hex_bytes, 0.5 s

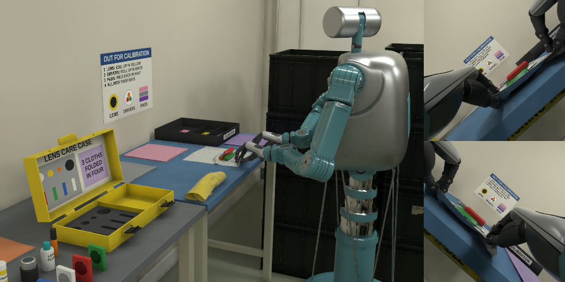R 197 615 2140, -68 71 19, -68 -71 19, 0, tips 14 42 125, 21 50 125, 6 50 126. L 123 617 1986, -60 71 37, 60 71 -37, 0, tips 13 -43 124, 22 -50 125, 2 -50 126. Base. Camera 1462, 0 26 97, 100 -1 0

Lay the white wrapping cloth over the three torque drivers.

7FA86D7F28AC7BE839FFF8008008008008008008008008007F27A97CF7677D27D2FFF800800800800800800800800800800800800
